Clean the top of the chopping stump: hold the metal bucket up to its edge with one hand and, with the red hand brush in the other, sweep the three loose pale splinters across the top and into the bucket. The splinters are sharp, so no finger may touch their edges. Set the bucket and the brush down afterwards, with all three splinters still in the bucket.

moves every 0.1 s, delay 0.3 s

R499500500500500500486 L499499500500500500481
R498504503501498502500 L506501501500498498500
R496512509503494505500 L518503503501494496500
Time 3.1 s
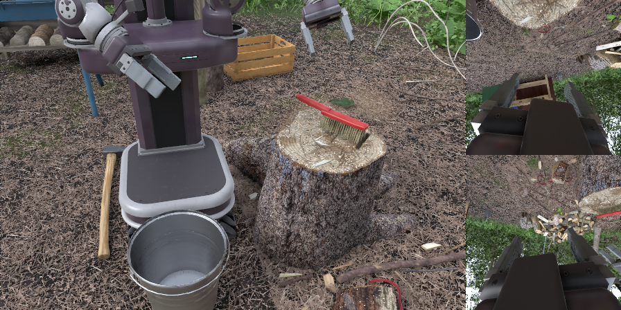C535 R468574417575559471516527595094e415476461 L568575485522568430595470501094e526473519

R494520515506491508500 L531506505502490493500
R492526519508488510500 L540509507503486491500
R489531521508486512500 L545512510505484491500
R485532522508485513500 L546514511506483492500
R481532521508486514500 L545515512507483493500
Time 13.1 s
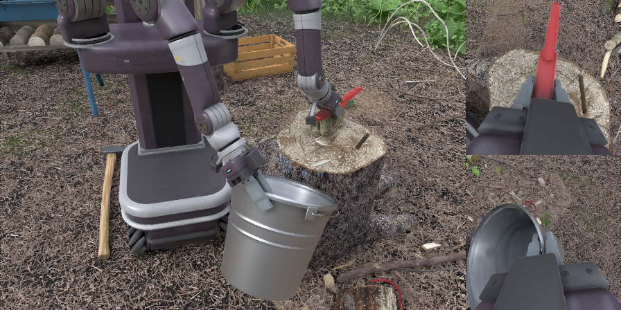C535 R521635394554569452445487418014e462534445 L584636511552571548567501426040e535528492

R499496501 L497499501500516500500
L496499501500515500500
L496499500500515499500
L496499500500516499500
R500496501502500498500 L496500500501516500500
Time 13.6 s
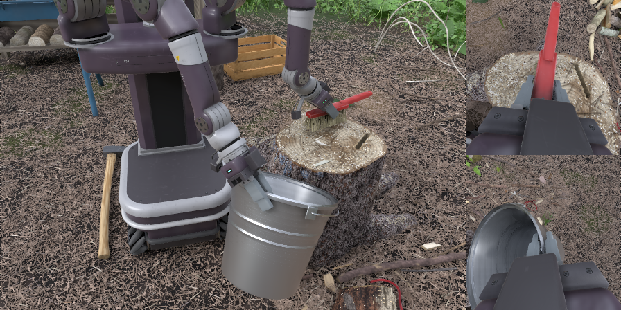C535 R521634393555569453445487418014e462534444 L582636511563571530543500410040e537526496

L495499500501516500500
L495499500500516500500
L495499501500516499500
L495499501500515499500
L496499500500513500500
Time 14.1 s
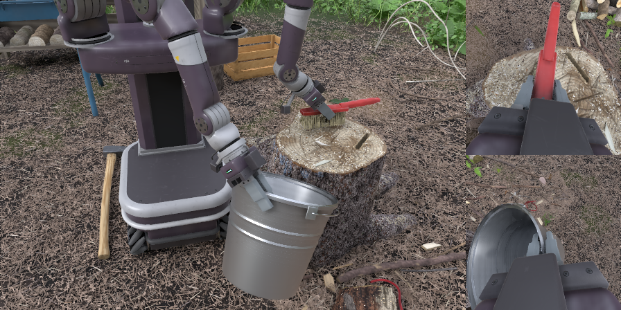C535 R521634393555569453445488418014e461534444 L580637510570571511515501401040e539526504

L496499500500510500500
Le530504510
Le533504505
L500498501500500500500
Le525503503
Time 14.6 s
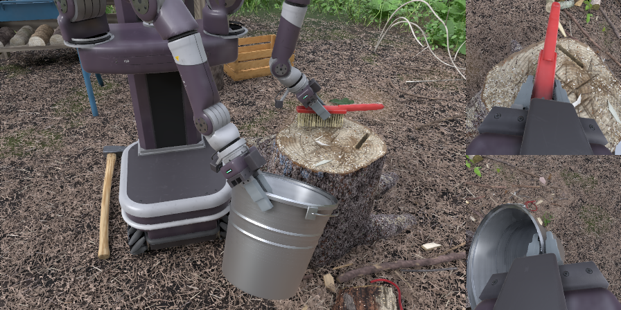C535 R521634393555569453445488418014e461534444 L578637510570571495492500400040e541527513

Le525503503
L499499500
Le512503501
R499496502 Le512503502
Le509503502
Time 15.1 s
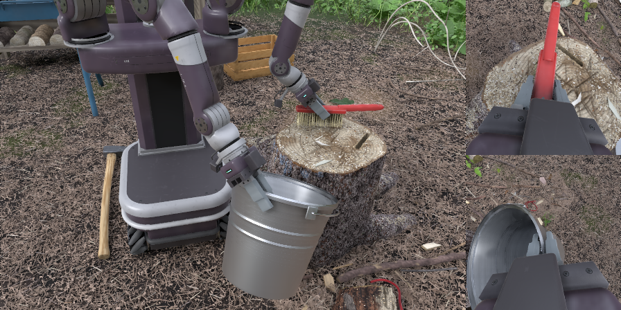C535 R521634393555569453445488418014e461534444 L578637510570571495492500400040e545527513

L500498501499501499500e504502502
Le505502502
hold
hold
L499498500
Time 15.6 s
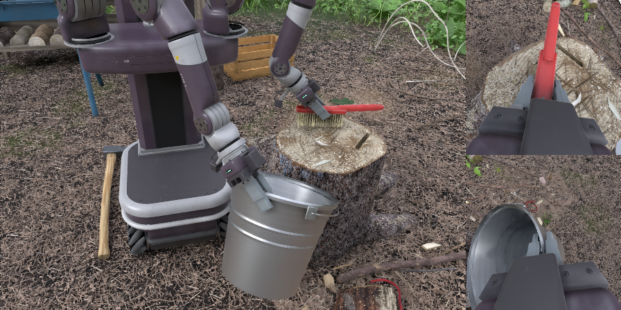C535 R521634394555569453445488418014e461534444 L578637510570571494491500400040e548528514

R500495502
hold
R500495502
R500496502
hold
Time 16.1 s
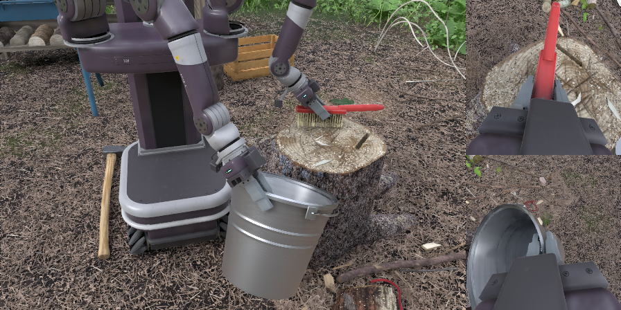C535 R521634394555569453445488418014e461533444 L578637509570571494491500400040e548528514

hold
R503497506 L499504499
R508499510 L499509497
R510500512502500498500 L498512495
R509499511 L498509496
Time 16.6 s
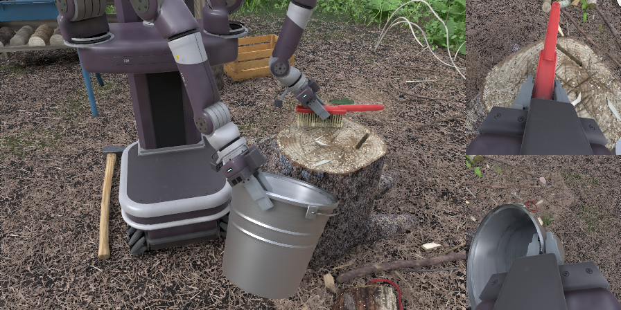C535 R521634394555569453445488418014e462534445 L578637509570571494491500400040e548528514

R504497507 L498505497
L498501499
hold
hold
L498501497
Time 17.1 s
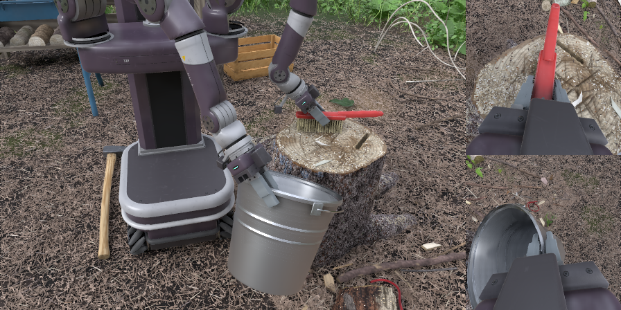C535 R525635397555569453444488418014e464535447 L578641508571570494491500400040e549533511

L498501493500501500500
L498501490500502500500
L497501484500503500500
L496501467500506500500
L495501449499509501500
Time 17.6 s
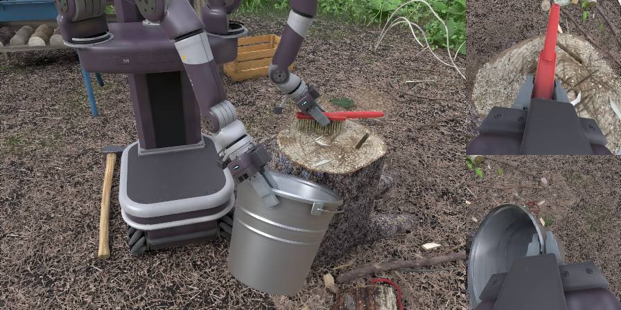C535 R525635397555569453444488418014e464535447 L578641506571571494491500400040e549533508

L494500439499511500500
L493499437499512500500
L487499439499512500500
L480499441499512500500
L473499444499512500500
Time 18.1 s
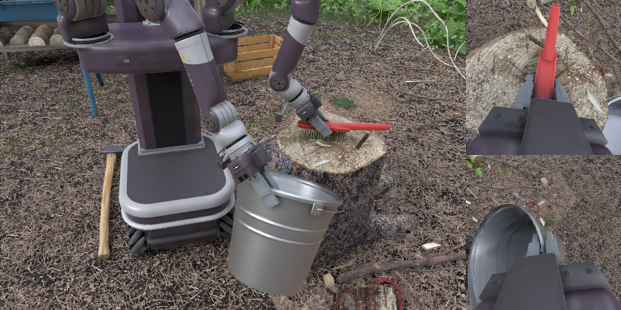C535 R525635397555569453444488418014e464535447 L577642487570570487480501402040e545533491

L469499445499512501500
L467500446499511501500
L469497448499511501500
L474485457
L482474469
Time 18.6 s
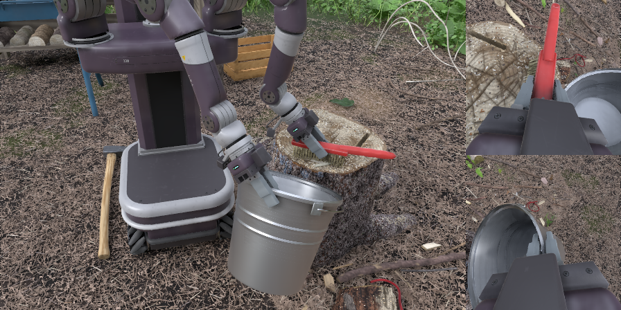C535 R525635397555569453444488418014e464535447 L564642455565571472459501409040e527532466

L493477487499496500500
L502488502499491500500
L508495512499486499500
L510496517500483499500
R500498505 L510496519500481500500
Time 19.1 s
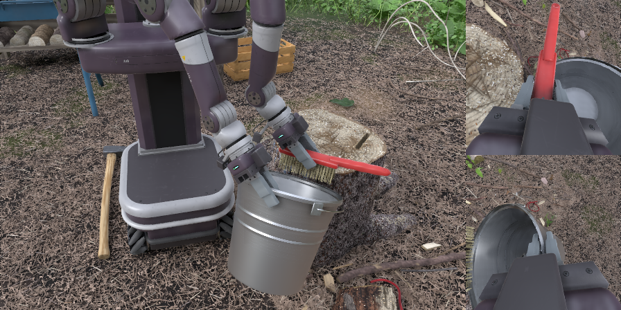C535 R525635397555569452444488418014e464535447 L555635440563571469456500410040e517524460

L510496519500480500500
L510496519500480499500
L510496519500480499500
L510495519500481499500
L510496519500481500500
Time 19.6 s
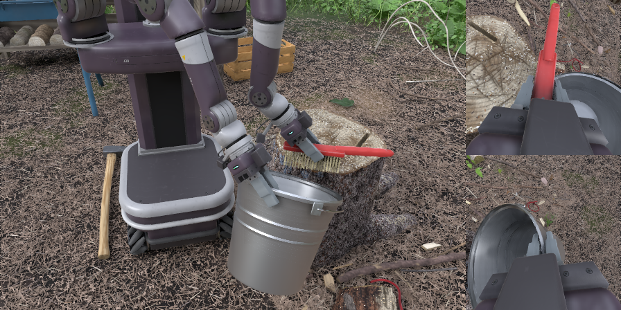C535 R525635397555569452444488418014e464534447 L561634448570571490486500401040e518523458

L509496519500481500500
L509496518500480499500
L508497518500481499500
L507498517500482499500
L505498511500489500500
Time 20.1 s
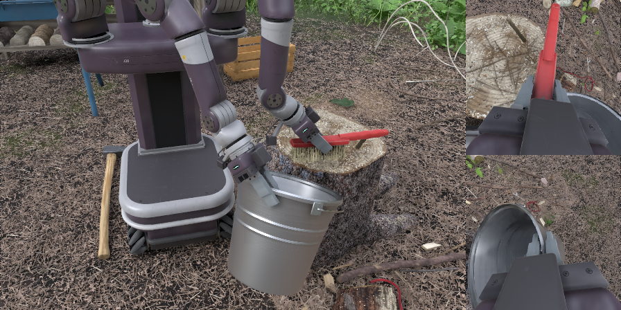C535 R525635397555569453444488418014e464534447 L566632458569571515521500402040e522522456

L501498505500496500500
hold
hold
L503498507500492499500
L507499515500484499500
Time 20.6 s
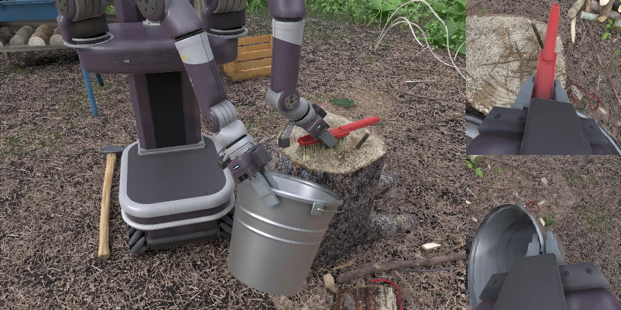C535 R525635397555569453444488418014e464534447 L569632463564571529541500409040e526523456

L508499518500481500500
L507499518500481500500
L507499517500481500500
L507500517500481499500
L507499517500481499500
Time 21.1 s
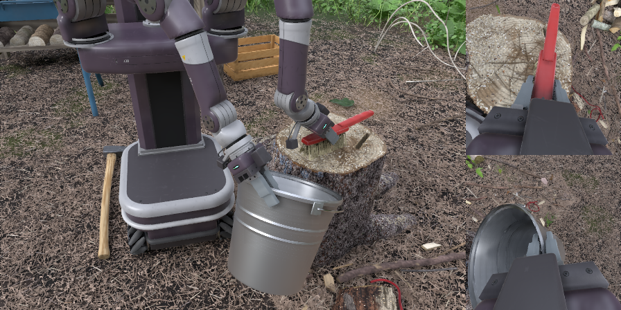C535 R525635397555569453444488418014e464534447 L571633468558571540556500417040e530523456

L507499518500481500500
L507499517500481500500
L507499517500481499500
L506499516500481499500
L506499516500482500500
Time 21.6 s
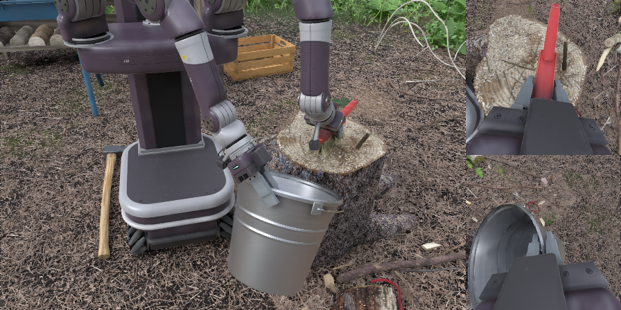C535 R525635397555569453444488418014e464534447 L575633477541571558582500442040e539526458

L506500516500482500500
L506500516500481500500
L506499516500481499500
L506499515500481499500
L506499515500481500500
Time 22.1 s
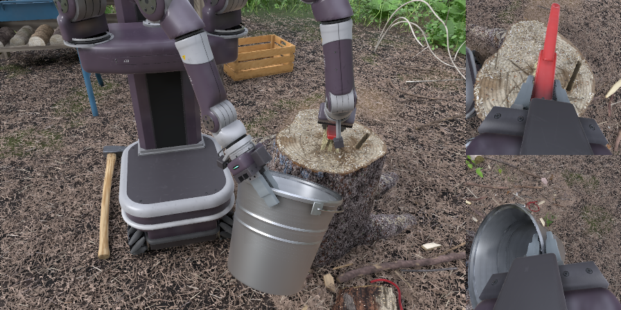C535 R525635397555569453444488418014e464534447 L579634486516571569597500477040e550529464

L506499515500482500500
L506499515500482500500
L506499515500481500500
L507500515500481500500
L506500514500481500500
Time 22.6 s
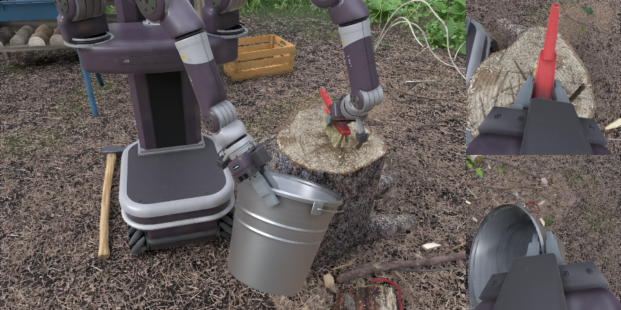C535 R525635397555569453444488418014e464534447 L582634493492571570599500511040e559534472

L506500514500481500500
L506499514500481499500
L506499514501482499500
L506499513501483500500
L505499510500486500500
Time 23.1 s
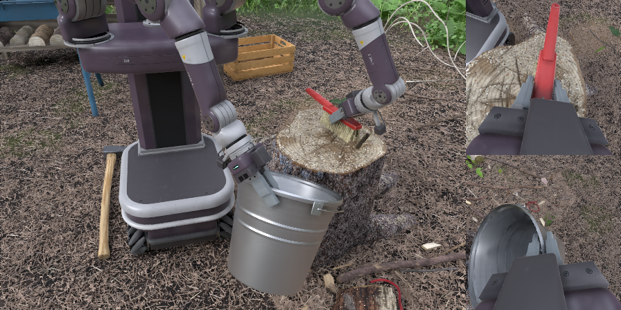C535 R525635397555569453444488418014e464534447 L586635500468571563589500545040e566540482

L503499507500490500500
L501499504500495500500
hold
hold
L499498501500500500500
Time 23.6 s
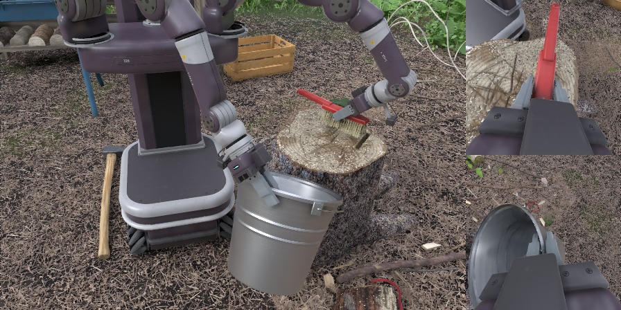C535 R525635397555569453444488418014e464534447 L589635505454571554576500565040e570545488

hold
hold
R492500494 L499504500
R481502485503502499500 L499510500
R467506485502509499500 L499513500
R458512494502516499500 L499511500
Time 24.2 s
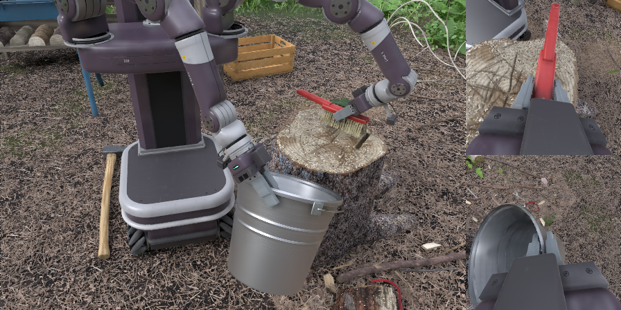C535 R525635397555569453444488418014e464534447 L589636505453571553575500566040e570545489

R453518503502519500500 L499506501
R453519507503519500500
R454519510504519500500
R454519511504519500500
R455519513503519499500
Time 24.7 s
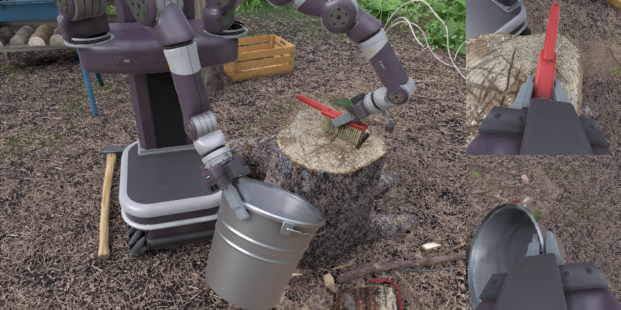C535 R504643393541569440425488435014e461537445 L589641505453570553575500566040e570551489

R456519515503518499500e504515504 L499499500
R457519517503518499500e505515504
R457519519503518499500
R458519520503519499500
R460518522503519499500
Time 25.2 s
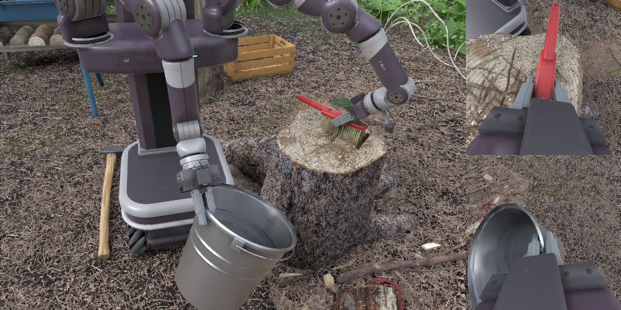C535 R481654400517571431407488465014e462544447 L589641505453570553575500566040e570552489

R461518523503518498500
R463519524502517498500
R465523524502516497500
R470526520501514494500
R481529513501508489500
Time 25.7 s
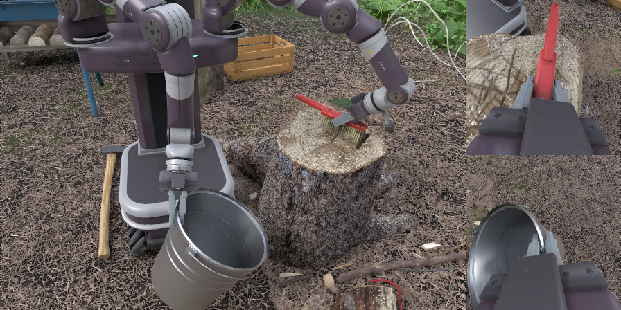C535 R460665410492573432401488499014e464553452 L589641505453570553575500566040e570552489

R489530506500503485500
R491526503499500484500
R488519502498500484500
R482516503498500485500
R476517504498501485500
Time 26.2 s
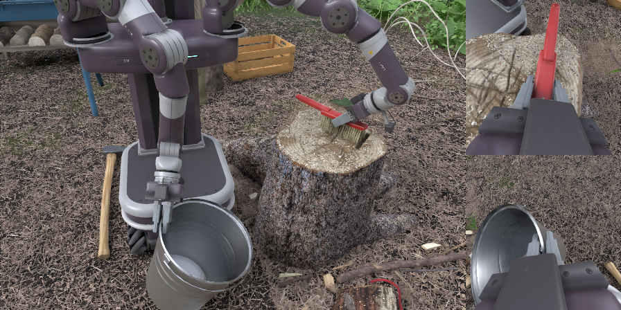C535 R450680416492574433401501513015e460565453 L589641505453570553575500566040e570552489

R473518504498501486500
R474517503498501487500
R477516503498501488500
R479515503498501489500
R482514503499501490500
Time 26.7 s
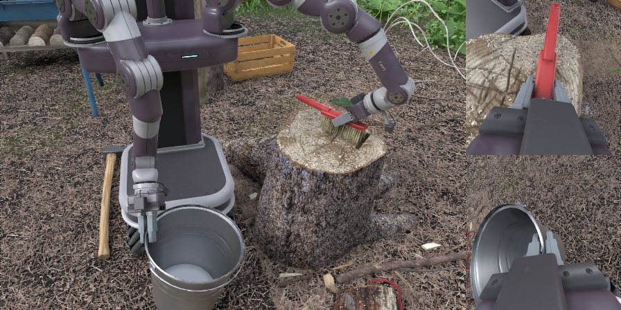C535 R438691418511571431404526512014e441581448 L589641505453570553575500566040e570552489

R485511502499501491500
R492505501
R496500501
hold
R500498501499501498500
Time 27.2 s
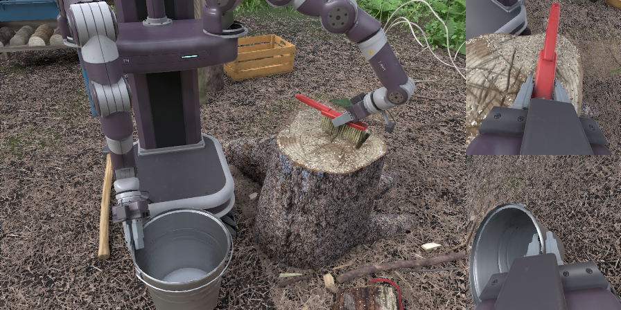C535 R431698419520568430408539511014e427590446 L589641505453570553575500566040e570552489

hold
hold
R500500499497501499540 L500500501499499499535
R500500499497501499540
R500500501499500499535
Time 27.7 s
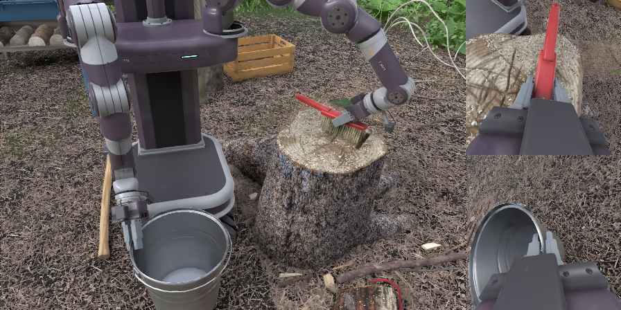C535 R430698419519568429408538512014e426591446 L589641505453570553575500566040e570552489

L499499500500500500500
hold
hold
hold
hold
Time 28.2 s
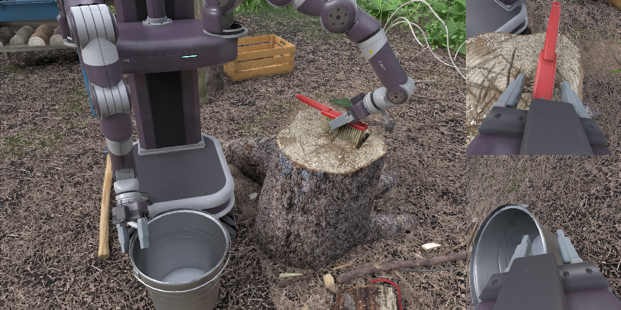C535 R430698419520567428409539512066e426592447 L589642505453571553574500567075e570552489

R498497501 L500496499
R494486504 L505486495
R489473507 L510474490
R484461510 L514461484
R481454512 L516455481
R483459510 L514460484
